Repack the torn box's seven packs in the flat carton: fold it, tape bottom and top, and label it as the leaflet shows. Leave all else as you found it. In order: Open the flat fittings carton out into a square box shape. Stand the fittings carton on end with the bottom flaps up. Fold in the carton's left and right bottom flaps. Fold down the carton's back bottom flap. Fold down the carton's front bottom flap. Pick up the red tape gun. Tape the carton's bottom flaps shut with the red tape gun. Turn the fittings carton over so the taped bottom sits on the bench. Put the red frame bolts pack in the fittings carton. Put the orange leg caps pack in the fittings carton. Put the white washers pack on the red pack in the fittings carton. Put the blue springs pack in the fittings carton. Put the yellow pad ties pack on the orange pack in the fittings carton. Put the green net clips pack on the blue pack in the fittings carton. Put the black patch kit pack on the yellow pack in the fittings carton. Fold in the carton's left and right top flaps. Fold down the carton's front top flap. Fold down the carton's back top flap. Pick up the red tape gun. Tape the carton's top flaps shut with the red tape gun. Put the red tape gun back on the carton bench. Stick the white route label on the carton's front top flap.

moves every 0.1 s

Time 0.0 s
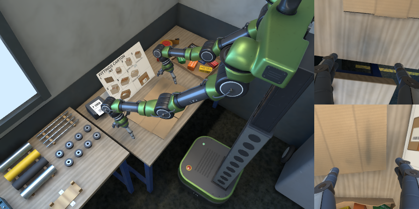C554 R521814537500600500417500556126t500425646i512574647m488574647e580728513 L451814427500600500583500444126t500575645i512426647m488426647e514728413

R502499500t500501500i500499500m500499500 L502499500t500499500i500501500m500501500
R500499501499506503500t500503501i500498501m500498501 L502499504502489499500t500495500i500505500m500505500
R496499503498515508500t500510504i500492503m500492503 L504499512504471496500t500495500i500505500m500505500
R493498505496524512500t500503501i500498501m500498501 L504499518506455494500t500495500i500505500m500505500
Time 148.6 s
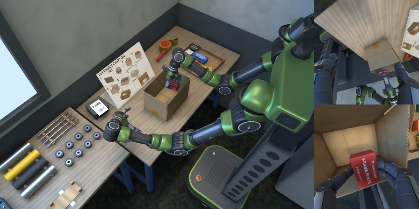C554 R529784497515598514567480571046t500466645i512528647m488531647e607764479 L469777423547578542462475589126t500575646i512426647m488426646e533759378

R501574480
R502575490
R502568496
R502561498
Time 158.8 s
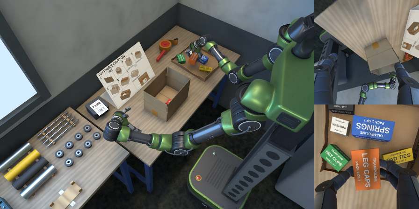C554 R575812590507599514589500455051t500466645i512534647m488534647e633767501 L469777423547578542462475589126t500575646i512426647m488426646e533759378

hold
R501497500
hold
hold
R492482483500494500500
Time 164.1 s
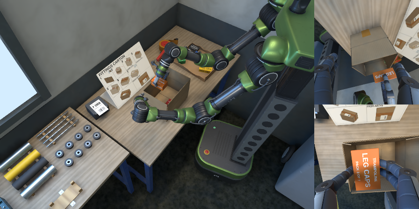C554 R506771491488599507559501581050t500466645i512534647m488534647e600752519 L491776452535578552442475577126t500575646i512426647m488426646e564759423

hold
hold
hold
hold
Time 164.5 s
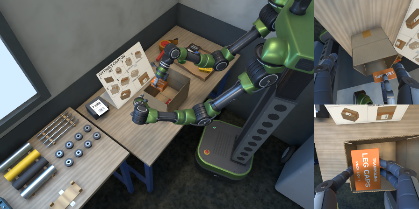C554 R506771489488599508559501581050t500466645i512534647m488534647e600752518 L491777450536577552441475577126t500575646i512426647m488426646e565759423

hold
R502524502 L502499501
R502549501
R503571501500501500500
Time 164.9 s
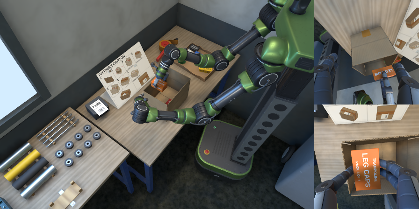C554 R506776490488599508559501581050t500466645i512534647m488534647e601754519 L491777451536578552441475577126t500575646i512426647m488426646e565759423

R502578502
R502576503
R502572502
R502565502
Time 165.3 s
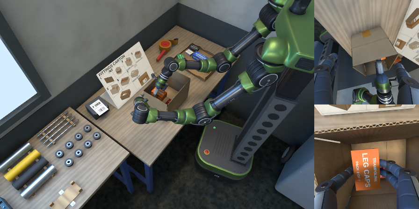C554 R506800490488599508560501580050t500466645i512534647m488534647e607758521 L491777450535578552441475577126t500575646i512426647m488426646e565759423

R502557501
R502548501
R502541500
R502534500
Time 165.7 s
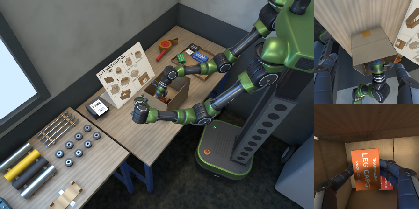C554 R506816490488599508560501580050t500466645i512534647m488534647e608759521 L491777450536578552441475577126t500575646i512426647m488426646e565759423

R502529500
R501524500
R501520500
R501513501
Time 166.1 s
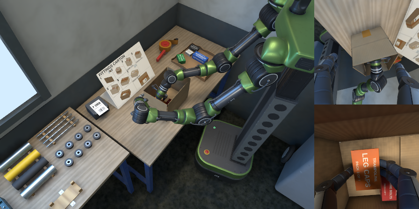C554 R506826490488599508560501580050t500466645i512534647m488534647e607759521 L491777450536578552441475577126t500575646i512426647m488426646e565759423

hold
R502501501
hold
hold
hold
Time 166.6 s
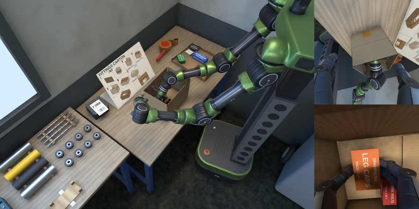C554 R506828490488599508560501580050t500466645i512534647m488534647e607758521 L491777450536578552441475577126t500575646i512426647m488426646e565759423

hold
hold
R500499499
hold
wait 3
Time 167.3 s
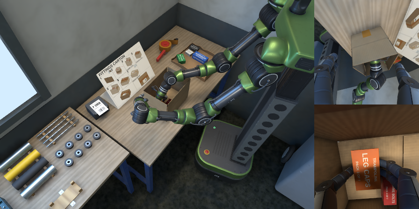C554 R506828490488599508560501580051t500465645i512534647m488534647e606758520 L491777450536578552441475577126t500575646i512426647m488426646e565759423

Rt500505499i500495499m500495499
Rt500499500i500499500m500499500
Rt500499500i500502500m500502500
Rt500498500i500503500m500503500
Rt500497500i500504500m500504500
Rt500496500i500504500m500504500
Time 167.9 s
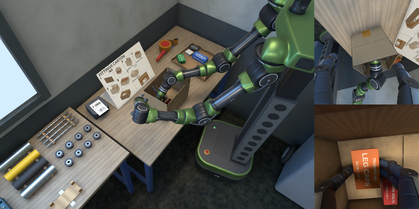C554 R506828490488599508560501580058t500462645i512537647m488537647e606758520 L491777450536578552441475577126t500575646i512426647m488426646e565759423

Rt500497500
hold
R502489501
R502471501
R502451501
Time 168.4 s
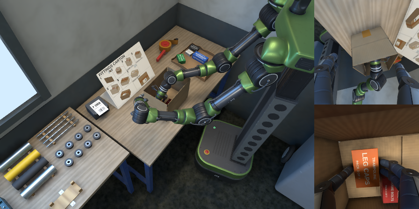C554 R506827490488599508560501580062t500460645i512539647m488539647e607759521 L491777450536578552441475577126t500575646i512426647m488426646e565759423

R502436502
R504427505
R505421509
R509421518500501499500
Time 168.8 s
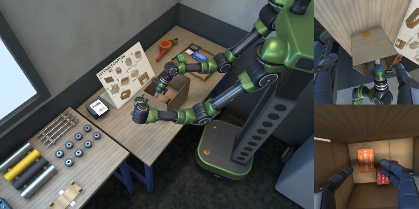C554 R506808491487599508559501580062t500460645i512539647m488539647e608760521 L491777450536578552441475577126t500575646i512426647m488426646e565759423

R515426530500501498500
R522438544500502498500
R528454557500502497500
R533469567500503497500
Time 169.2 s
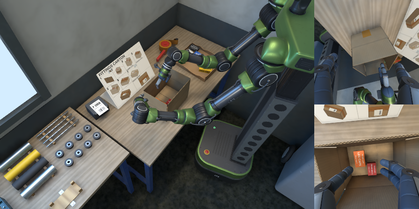C554 R511786500488599508561501580062t500460645i512539647m488539647e609760525 L491777450536578552441475577126t500575646i512426647m488426646e565759423

R536482573500503496500
R537491576500503496500
R537498577500503496500
R537503578500503496500
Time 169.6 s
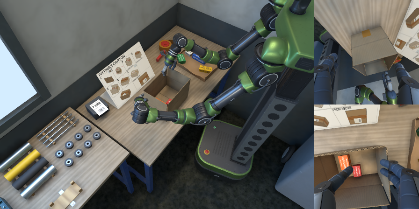C554 R522780525492599508563499577062t500460645i512539647m488539647e614765535 L491777451536578552441475577126t500575646i512426647m488426646e565759423

R537506577500503497500
R537509576500503497500
R537511576500503497500
R537514575500504496500
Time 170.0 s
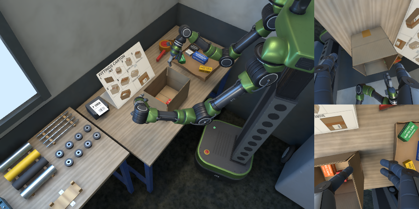C554 R533782549496600507566497575062t500460645i512539647m488539647e621768543 L491777450536578552441475577126t500575646i512426647m488426646e565759423

R537517575
R536521574500503497500
R536524573500503497500
R535526572500503497500
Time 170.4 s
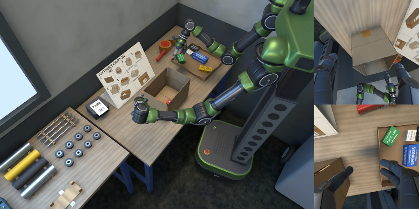C554 R543787570499600507568496573062t500460645i512539647m488539647e628770550 L491777450536578552441475577126t500575646i512426647m488426646e565759423

R535528572500503497500
R535530571500503497500
R534532570501503497500
R534534569501503497500
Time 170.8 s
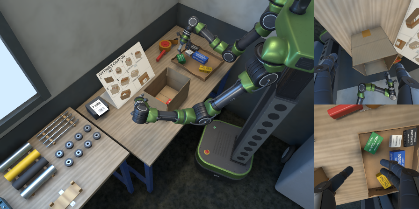C554 R555798595503600506570494571062t500460645i512539647m488539647e632771557 L491777451535578552441475577126t500575646i512426647m488426646e565759423

R533535569501503497500
R532535566500503497500 L501499500
R530534563500503498500
R526529553500502498500
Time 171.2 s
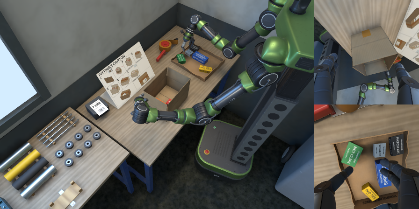C554 R564809616506600506572491569062t500460645i512539647m488539647e634769565 L491777451535578552441475577126t500575646i512426647m488426646e565759423

R521522540
R514514525501501499500
hold
R503502505
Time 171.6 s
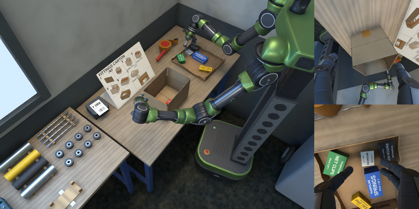C554 R569815626507600506573491568062t500460645i512539647m488539647e634767570 L491777451535578552441475577126t500575646i512426647m488426646e564759423

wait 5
R501500499
hold
hold
R504515501t500502501i500499500m500499500
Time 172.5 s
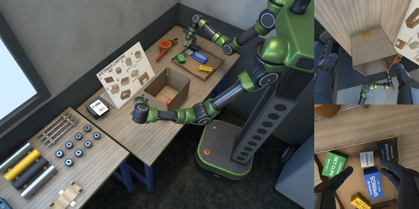C554 R570815627508599507573490567062t500460645i512539647m488539647e634767570 L491777451535578552441475577126t500575646i512426647m488426646e564759423

R507531502500501500500t500506500i500496500m500496500
R508542502t500502500i500499500m500499500
R506542502t500506499i500495499m500495499
R503536501501501500500t500499500i500499500m500499500
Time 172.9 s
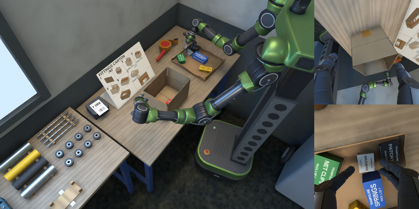C554 R571826628508599506574490567055t500464645i512537647m488537647e635768569 L491777451535578552441475577126t500575646i512426647m488426646e564759423

R502528500
R501518500
hold
hold
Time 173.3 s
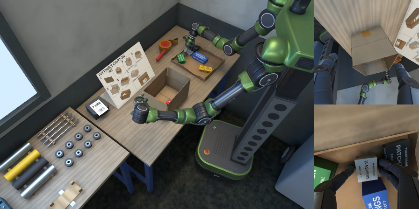C554 R572833628508599507574489566056t500463645i512536647m488536647e635768569 L491777451535578552441475577126t500575646i512426647m488426646e564759423

hold
hold
Rt500505500i500495500m500495500
hold
Rt500505500i500495500m500495500
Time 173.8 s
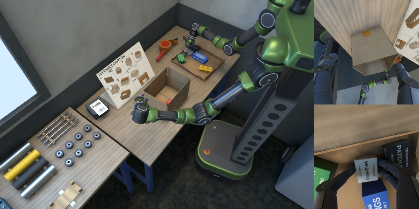C554 R572833628508599507574489566050t500466645i512533647m488533647e635768569 L491777451535578552441475577126t500575646i512426647m488426646e564759423

Rt500505500i500495500m500495500
Rt500505500i500495500m500495500
Rt500505500i500495500m500495500
Rt500501500i500498500m500498500
Rt500505499i500496499m500496499
Rt500510497i500492498m500493498
Rt500512497i500491498m500491498
Rt500512497i500491498m500491498
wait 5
R501496500
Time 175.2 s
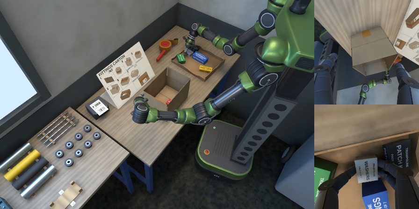C554 R572833628508599507574489566040t500471645i512529647m488529647e635768569 L491777451535578552441475577126t500575646i512426647m488426646e564759423

R501490500
R501480500
R501469499
R501459499
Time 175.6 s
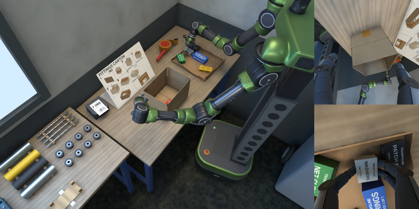C554 R572830628508599507574489566040t500471645i512529647m488529647e636768569 L491777451536578552441475577126t500575646i512426647m488426646e564759423

R501451499
R501456499
R501470500
R501485500
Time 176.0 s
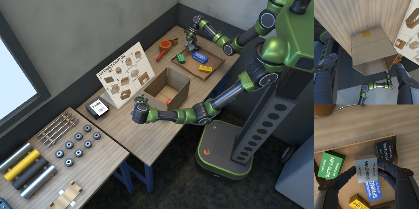C554 R572817628508599507574489566040t500471645i512529647m488529647e635768569 L491777451535578552441475577126t500575646i512426647m488426646e564759423

hold
hold
hold
R495484478500499500500
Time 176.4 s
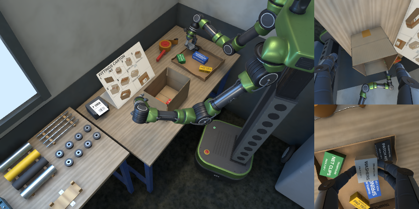C554 R572814628508599507574489566040t500471645i512529647m488529647e635768569 L491777451535578552441475577126t500575646i512426647m488426646e564759423

R488470456500498500500
R482459436500497500500
R480456427500496500500
R479456425500496500500
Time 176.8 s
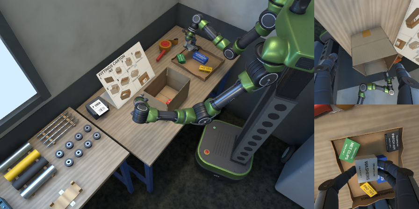C554 R566803609508599508572489569040t500471645i512529647m488529647e635770562 L491777451536578552441475577126t500575646i512426647m488426646e565759423

R479458424500496500500
R478461423499496500500
R478463422499496500500
R477466421499496500500
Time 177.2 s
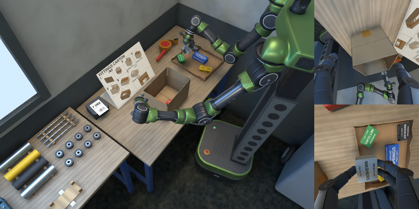C554 R559790585507599509569489572040t500471645i512529647m488529647e634772554 L491777451536578552441475577126t500575646i512426647m488426646e564759423

R477470420499497500500
R476473419499497500500
R475476419499497501500
R474479418499496501500
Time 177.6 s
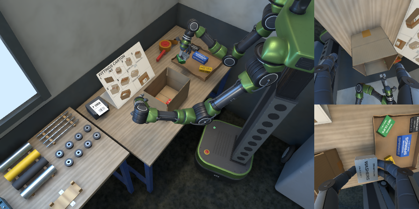C554 R552783563507599509567489574040t500471645i512529647m488529647e629771547 L491777450536578552441475577126t500575646i512426647m488426646e564759423

R474482418
R474484417500496500500
R475487417500497500500
R474489417500497501500
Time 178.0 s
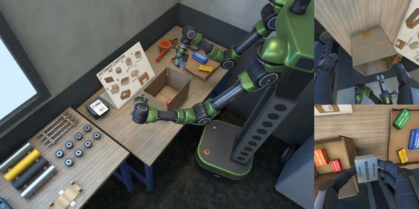C554 R542778534507599509563488576040t500471645i512529647m488529647e622769539 L491777450536578552441475577126t500575646i512426647m488426646e564759423

R474493416499497501500
R474498417499497501500
R474506418499497500500
R477523426499497500500
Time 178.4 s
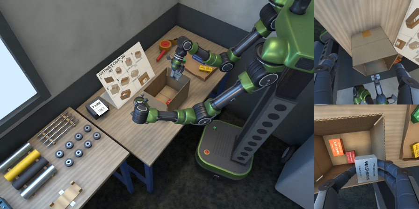C554 R534778508507599509561489578040t500471645i512529647m488529647e615765529 L491777450536578552441475577126t500575646i512426647m488426646e565759423

R480541435
R486559453500498501500
R491571470
R496573485
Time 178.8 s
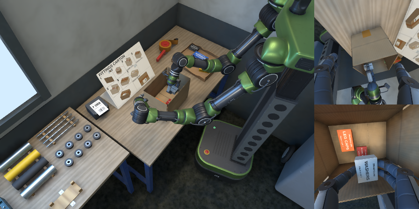C554 R529795492507599510559488580040t500471645i512529647m488529647e615764522 L491777450536578552441475577126t500575646i512426647m488426646e565759423

R499568494
R501559499
R502550501
R502541501
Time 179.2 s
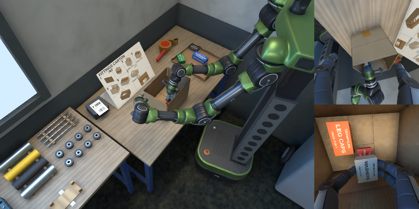C554 R528814491506599510559489580040t500471645i512529647m488529647e619766522 L491777451536578552441475577126t500575646i512426647m488426646e565759423

R501534501
R501529501
R501523501
R502515501
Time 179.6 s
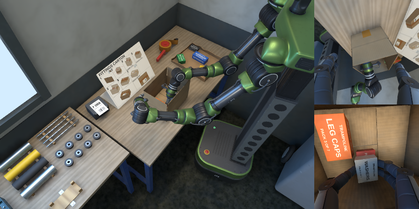C554 R528823491506599509559489580040t500471645i512529647m488529647e619767523 L491777450536578552441475577126t500575646i512426647m488426646e565759423

hold
hold
R501500501
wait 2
Rt500505499i500495499m500495499
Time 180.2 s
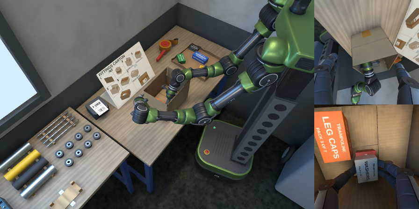C554 R528825491506599509559489580040t500471645i512529647m488529647e620767523 L491777450536578552441475577126t500575646i512426647m488426646e565759423

Rt500499500i500499500m500499500
Rt500499500i500502500m500502500
Rt500498500i500503500m500503500
Rt500497500i500504500m500504500
Rt500497500i500504500m500504500
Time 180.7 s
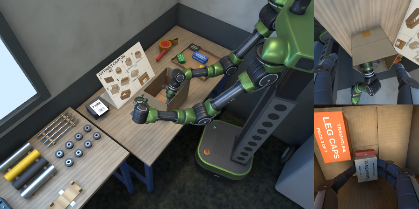C554 R528825491506599509559489580045t500468645i512531647m488531647e620767523 L491777450536578552441475577126t500575646i512426647m488426646e565759423

hold
Rt500498500
R502489500
R502470501
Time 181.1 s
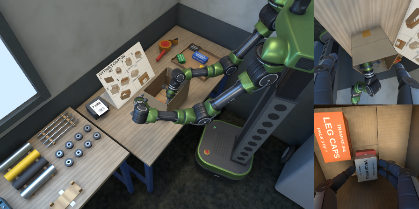C554 R529824491506599509559489580051t500465645i512534647m488534647e620767523 L491777450536578552441475577126t500575646i512426647m488426646e565759423

R502449501
R502433503
R505424507
R509419514500500501500
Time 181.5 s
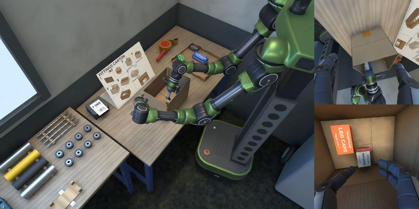C554 R529804492505599509559489580052t500465645i512534647m488534647e619766523 L491777450536578552441475577126t500575646i512426647m488426646e565759423

R515423525501500501500
R523432540502501502500
R532447555503501503500
R538464566503502503500
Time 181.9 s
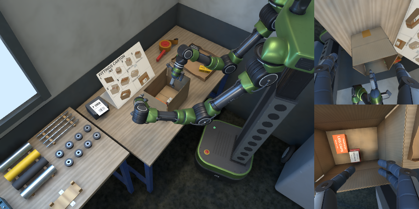C554 R536783504502599511560490579052t500465645i512534647m488534647e619767526 L491777450536578552441475577126t500575646i512426647m488426646e564759423

R542479573504502503500
R544489576504502503500
R545497577504501504500
R545503577504501504500
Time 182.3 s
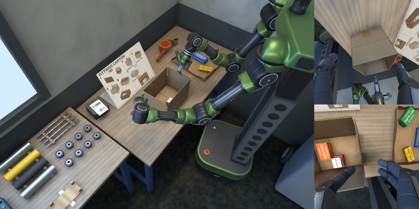C554 R547779525499599514562490578052t500465645i512534647m488534647e629772534 L491777451536578552441475577126t500575646i512426647m488426646e564759423

R544508577504501504500
R544512576504502504500
R544516576504502504500
R544520575504502504500
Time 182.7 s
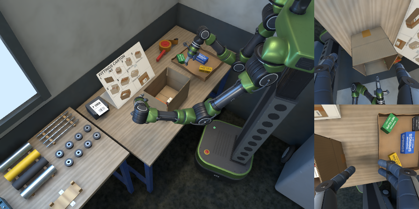C554 R561783552493598518564490576052t500465645i512534647m488534647e643776539 L491777450536578552441475577126t500575646i512426647m488426646e564759423

R543524574504501503500
R542527572504501503500
R541531571504501503500
R541533570504502504500
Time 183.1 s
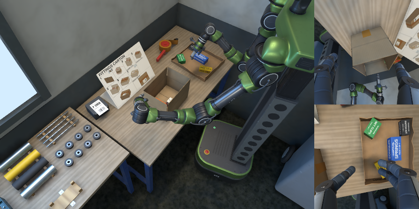C554 R574792575490597521565490575052t500465645i512534647m488534647e655778539 L491777450535578552441475577126t500575646i512426647m488426646e564759423

R540536570504502504500
R540538569505502504500
R539539566504501504500
R537538563504501504500
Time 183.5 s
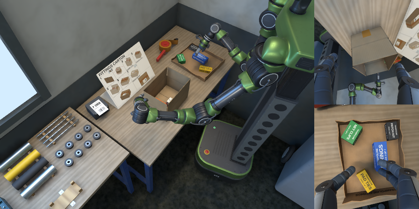C554 R584802594486596525567490574052t500465645i512534647m488534647e661779537 L491777451535578552441475577126t500575646i512426647m488426646e564759423

R531533554503501503500
R524525542503501502500
R516516527
R509509514
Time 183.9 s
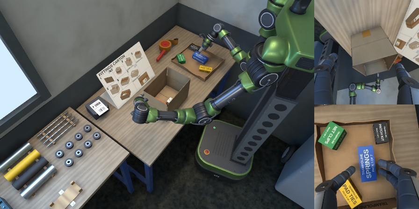C554 R593811609484595527568491573052t500465645i512534647m488534647e661779538 L491777451535578552441475577126t500575646i512426647m488426646e564759423

hold
hold
hold
hold
R501516501t500491500i500508500m500508500
